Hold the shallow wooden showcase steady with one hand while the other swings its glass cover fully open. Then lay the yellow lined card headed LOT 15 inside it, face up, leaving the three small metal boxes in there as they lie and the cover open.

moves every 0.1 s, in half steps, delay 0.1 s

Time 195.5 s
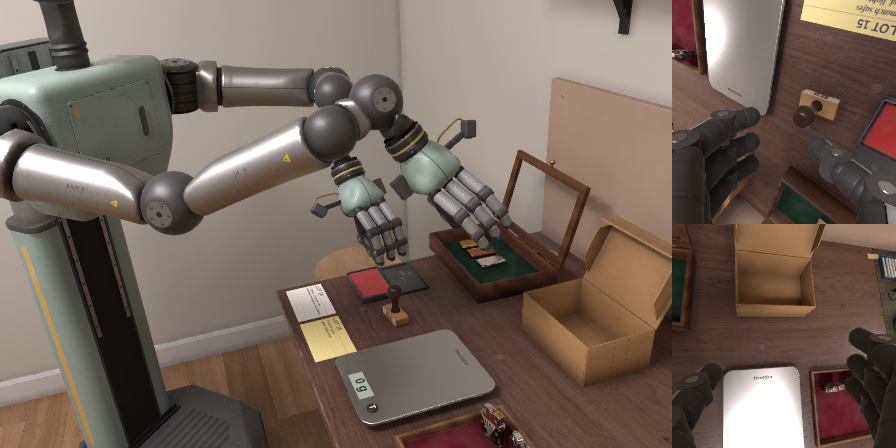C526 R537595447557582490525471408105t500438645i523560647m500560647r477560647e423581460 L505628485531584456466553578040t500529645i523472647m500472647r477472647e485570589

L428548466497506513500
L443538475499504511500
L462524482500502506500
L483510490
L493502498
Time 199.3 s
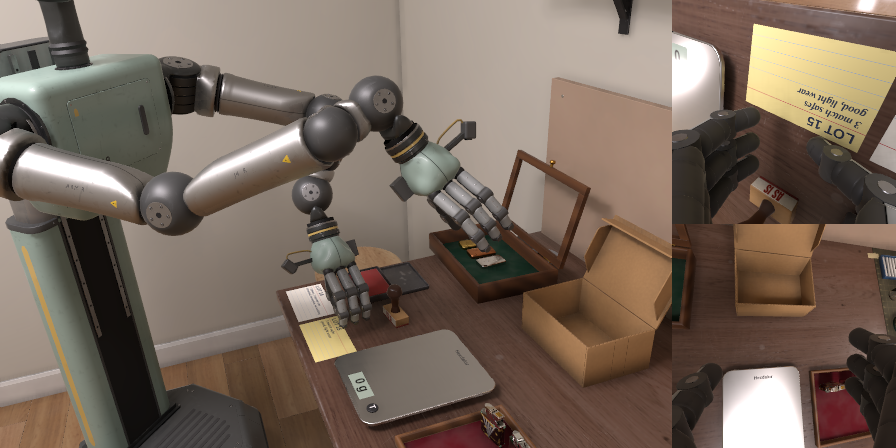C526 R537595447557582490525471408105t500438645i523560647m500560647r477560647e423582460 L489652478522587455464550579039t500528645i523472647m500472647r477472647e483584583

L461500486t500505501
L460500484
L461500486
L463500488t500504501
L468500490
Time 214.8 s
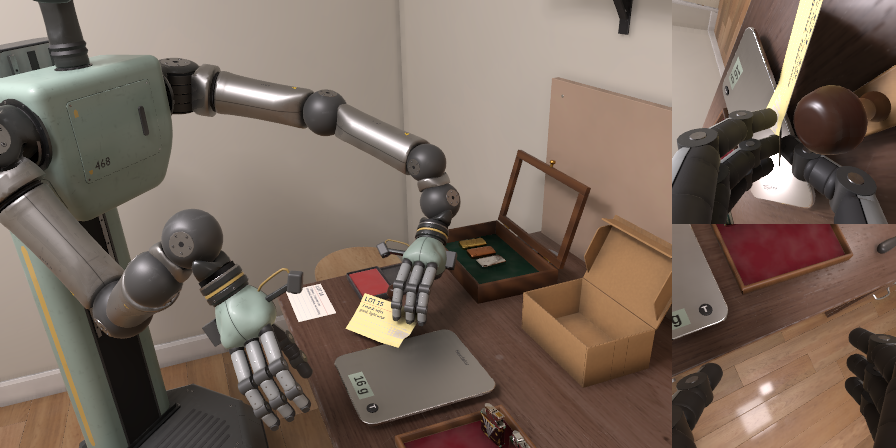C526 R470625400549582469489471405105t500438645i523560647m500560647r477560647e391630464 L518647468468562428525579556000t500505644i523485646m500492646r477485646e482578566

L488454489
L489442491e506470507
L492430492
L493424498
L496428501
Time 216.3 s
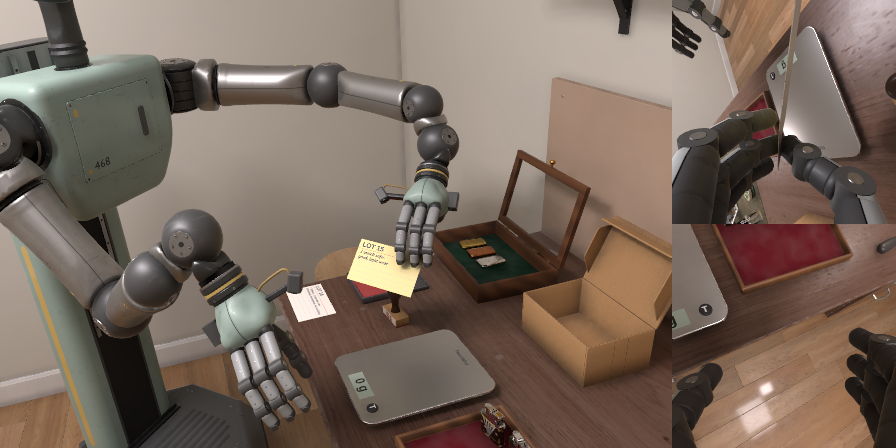C526 R470625400549582469489471405105t500438645i523560647m500560647r477560647e391630464 L523620470475563426521578559000t500505644i523485646m500492646r477485646e486565575

L561486555503474497500
L564492557503474497500
L563496555503474497500
L565500554505474496500
L563504555505474496500
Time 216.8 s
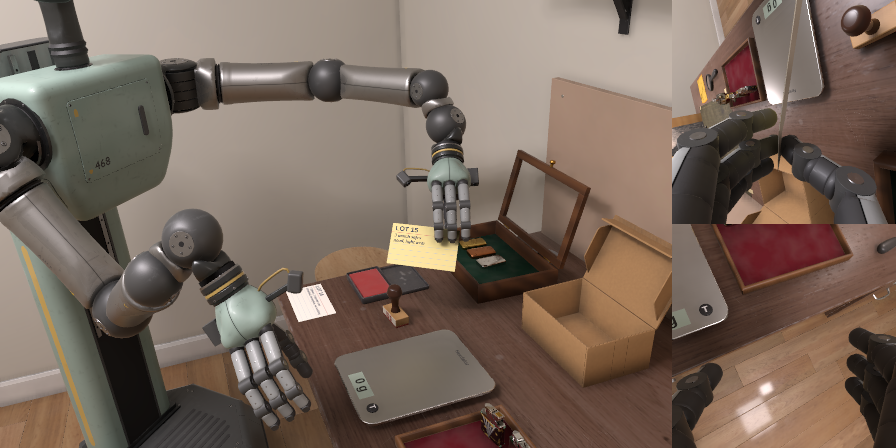C526 R470625400549582469489471405105t500438645i523560647m500560647r477560647e391630464 L541618486494566425508575565000t500505644i523485646m500492646r477485646e486565588

L561506553503474497500
L563510555503474497500e497500518
L563514553505474495500e501502512
L562518551505474495500e496504509
L560524552503474497500
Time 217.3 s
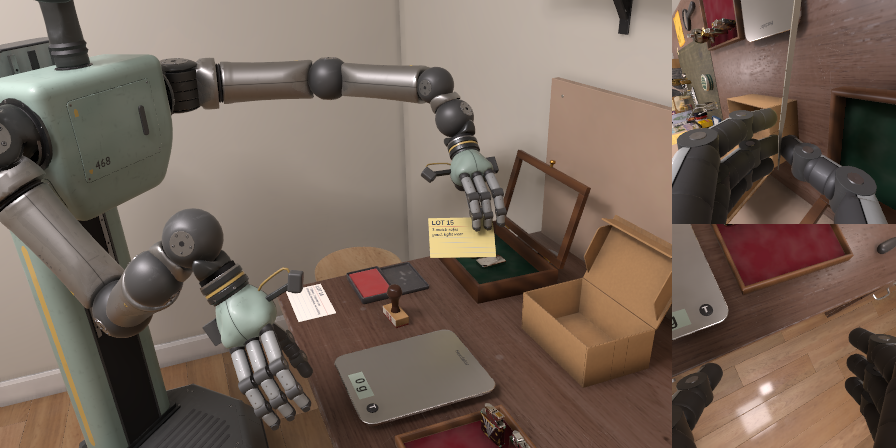C526 R470625400549582469489471405105t500438645i523560647m500560647r477560647e391630464 L559621501514569429494573569000t500505644i523485646m500492646r477485646e485565594

L562524551503476497500
L557526548503476497500
L549526542503478497500
L536520531503484497500
L524512520501490498500
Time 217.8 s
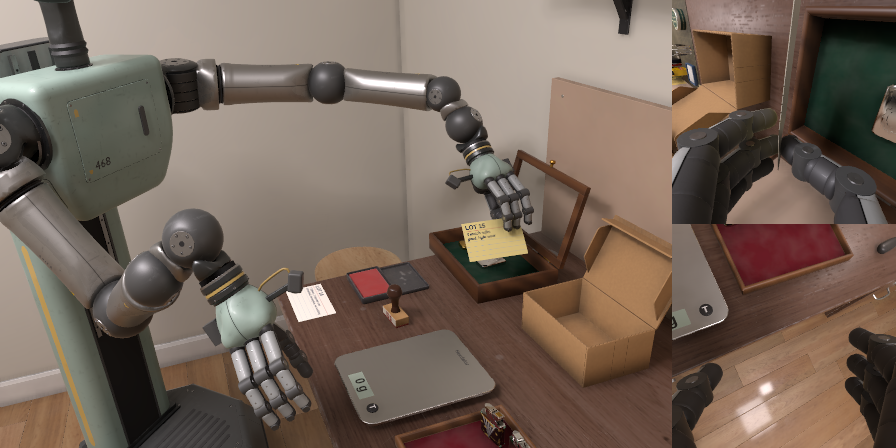C526 R470625400549582469489471405105t500438645i523560647m500560647r477560647e391630464 L575629515531570436481571568000t500505644i523485646m500492646r477485646e485568595

L508504508
hold
L496496499
L496496501500498500500
hold
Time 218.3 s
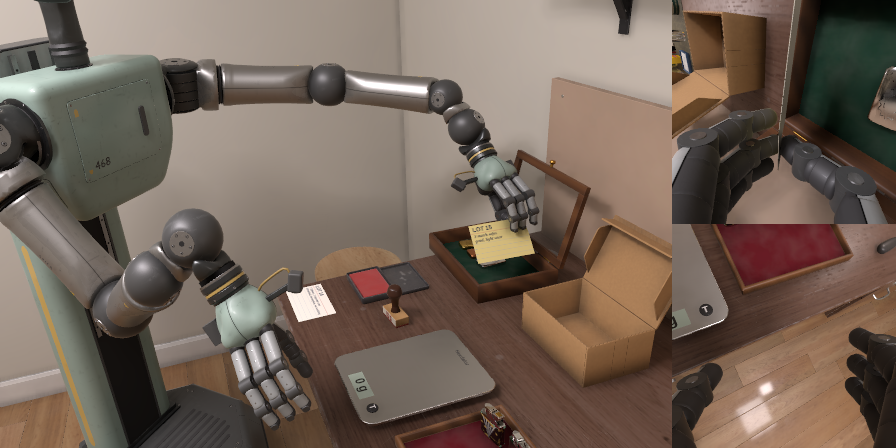C526 R470625400549582469489471405105t500438645i523560647m500560647r477560647e391630464 L577630517533570437479571568000t500505644i523485646m500492646r477485646e485569594

hold
hold
hold
L497498497
hold
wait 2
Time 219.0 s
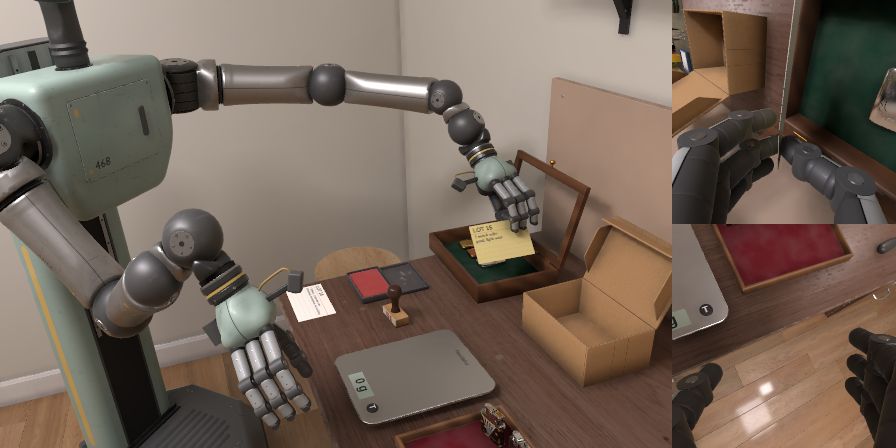C526 R470625400549582469489471405105t500438645i523560647m500560647r477560647e391630464 L577630517533570437479571568000t500505644i523485646m500492646r477485646e485569594

L498502499
L499510498
L501524496
L502532493
L502536493
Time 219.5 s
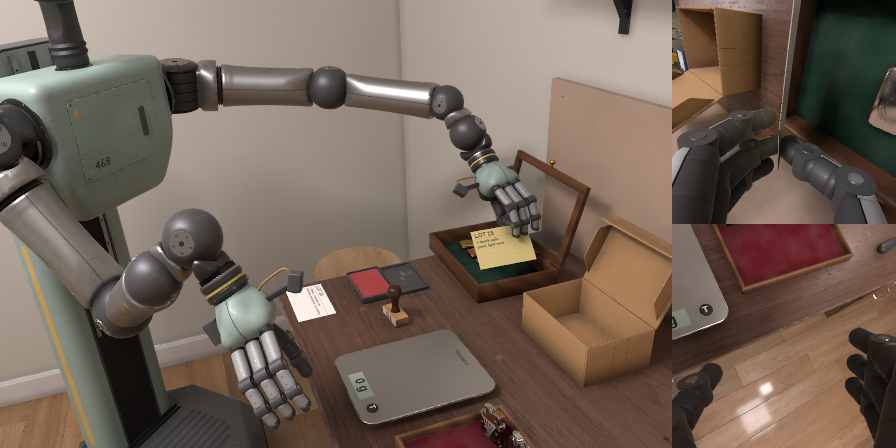C526 R470625400549582469488471405105t500438645i523560647m500560647r477560647e391630464 L578634516533570437479571568000t500505644i523485646m500492646r477485646e485570592

L502536493
L500530492
L500526494
L500518494
L498512492
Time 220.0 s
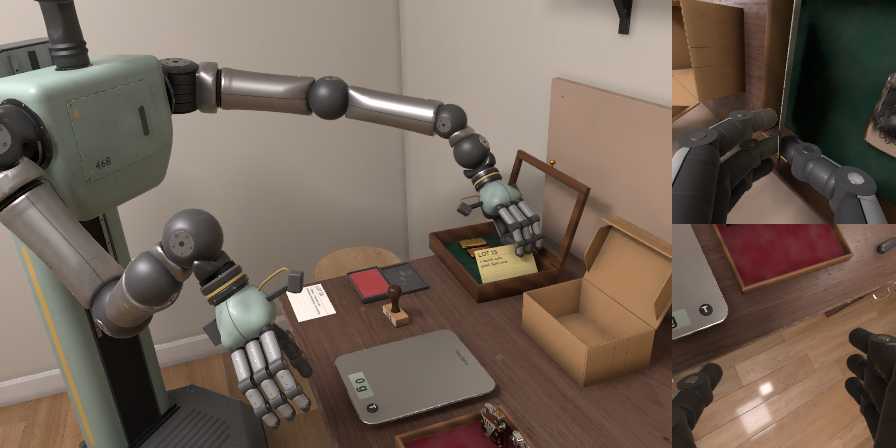C526 R470625400549582469489471405105t500438645i523560647m500560647r477560647e391630464 L580643514533570437479570568000t500505644i523485646m500492646r477485646e485575585

L496508495
L496504499
L496502499
hold
hold
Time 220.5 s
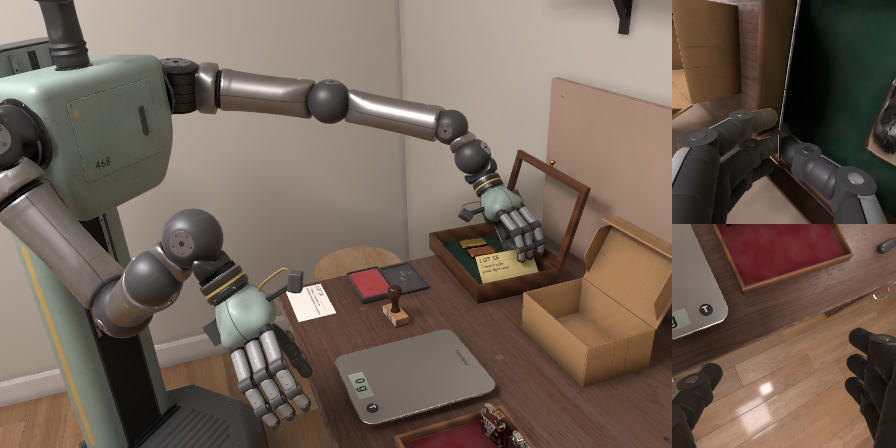C526 R470625400549582469489471405105t500438645i523560647m500560647r477560647e391630464 L580646513533570437479571568000t500505644i523485646m500492646r477485646e485576582

hold
hold
L494496502
hold
hold
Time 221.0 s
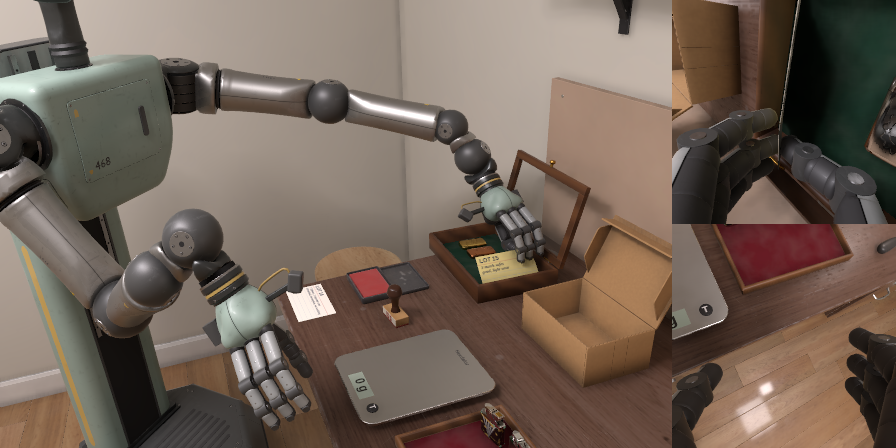C526 R470625400549582469489471405105t500438645i523560647m500560647r477560647e391630464 L580645513533570437479571568000t500505644i523485646m500492646r477485646e485576582

hold
Lt500500499m500503498
L492496502t500501500m500499500
L491498507t500501500i500499500m500499500r500499500
L493498512t500501500m500499500
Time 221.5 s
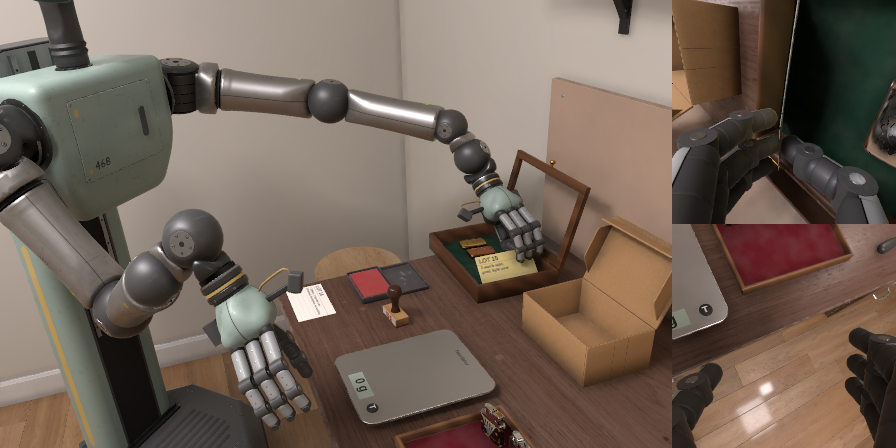C526 R470625400549582469489471405105t500438645i523560647m500560647r477560647e391630464 L580645513533570437479571568000t500506644i523485646m500490646r477485646e485576582

L493496519i500498500r500498500
L492496523t500501500i500498500r500498500
L490496524t500505500i500495500m500496500r500495500
L491496521t500513501i500492500m500492500r500492500
L492494523t500516501i500489500m500489500r500489500
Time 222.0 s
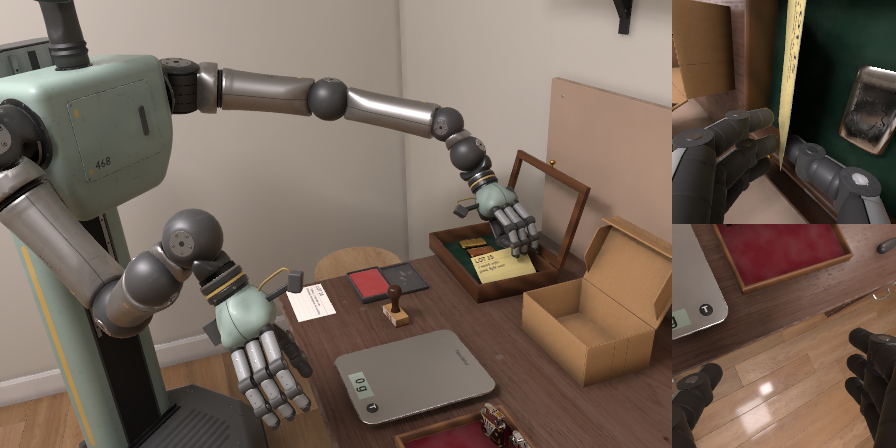C526 R470625400549582469489471405105t500438645i523560647m500560647r477560647e391630464 L578645519533570437479570568004t500509644i523481647m500488646r477481646e484576589

L491488521i500493500r500493500
L489476520t500508500i500497500r500497500
L484462517i500501500m500497501
L475448513i500502500r500502500
L461438509i500503500e492474554
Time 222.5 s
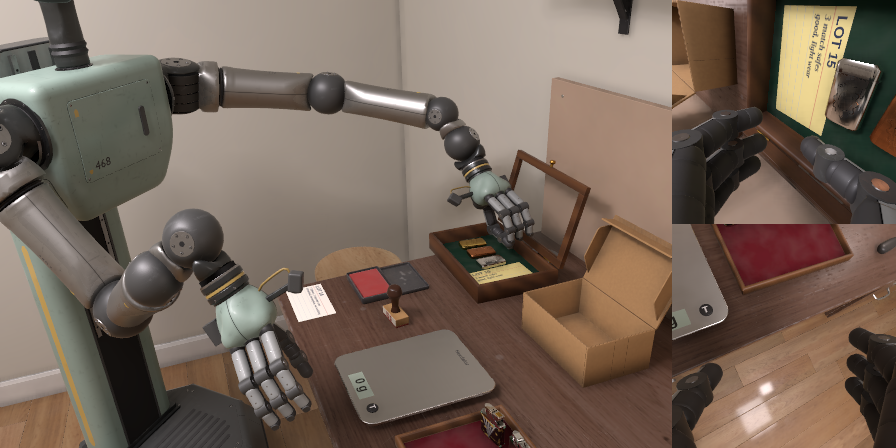C526 R470625400549582469489471405105t500438645i523560647m500560647r477560647e391630464 L576640524533570437479570568028t500524645i523474647m500478646r477473647e484575599

L441436504r500503500e489474563
L426434502
L417432501i500501500r500502500
L415434499
L416438499501502498500
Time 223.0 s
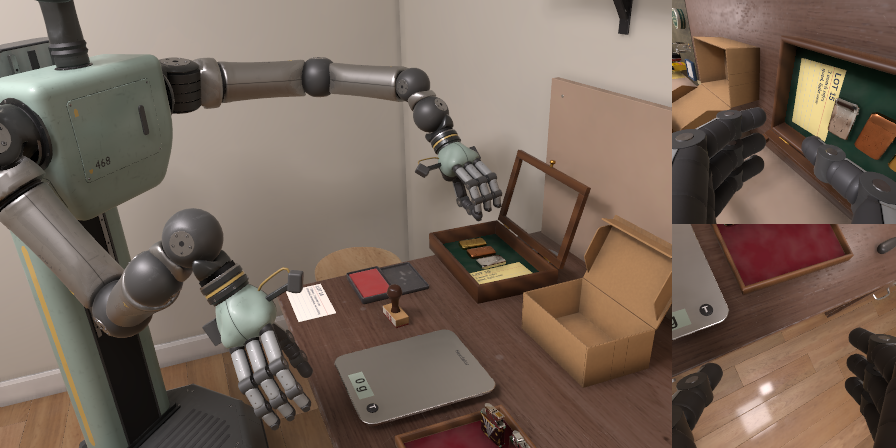C526 R470625400549582469489471405105t500438645i523560647m500560647r477560647e391630464 L558623525534570437478571567030t500524645i523477647m500477647r477477646e479569618

L423442499
L442456500
L460470499
L481486499
L493494498
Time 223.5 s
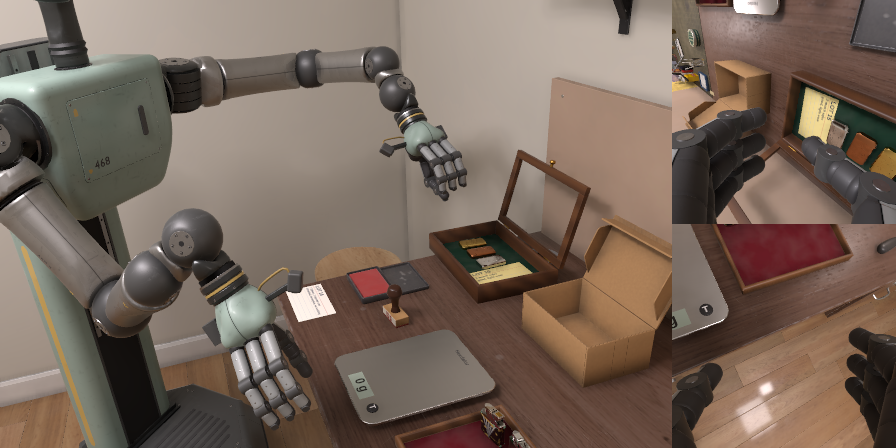C526 R470625400549582469489471405105t500438645i523560647m500560647r477560647e391630464 L543611524534570437480570568030t500524645i523477646m500477647r477477646e474565628

hold
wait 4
L499500498
hold
L498498499
hold
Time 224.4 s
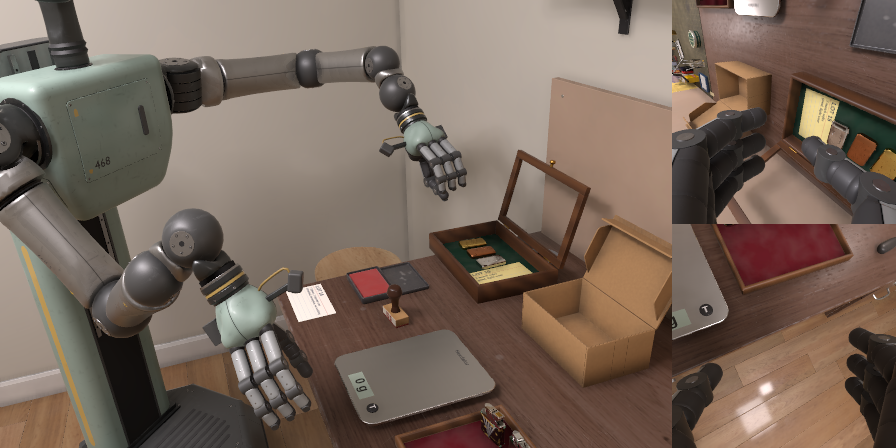C526 R470625400549582469489471405105t500438645i523560647m500560647r477560647e391630464 L543611524534570437479570568030t500524645i523477646m500477647r477477646e474565628

hold
hold
hold
hold
hold
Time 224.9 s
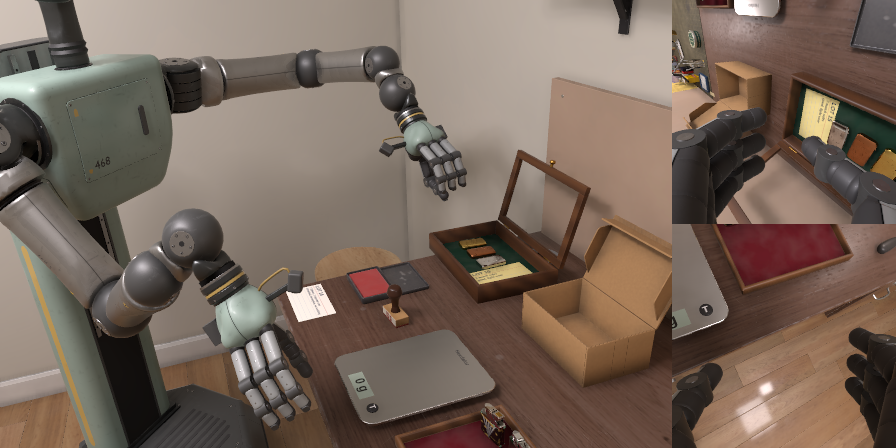C526 R470625400549582469489471405105t500438645i523560647m500560647r477560647e391630464 L543611524534570437479570568030t500524645i523477646m500477647r477477646e474565628

hold
hold
hold
hold
hold
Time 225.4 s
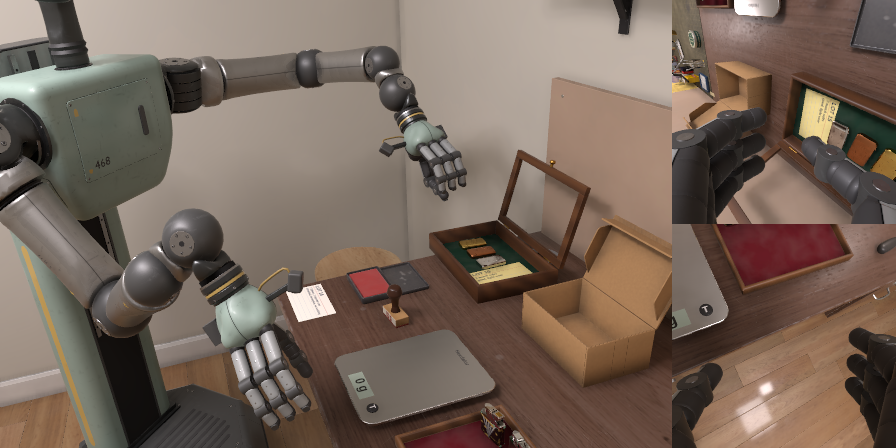C526 R470625400549582469489471405105t500438645i523560647m500560647r477560647e391630464 L543611524534570437479570568030t500524645i523477646m500477647r477477646e474565628

done
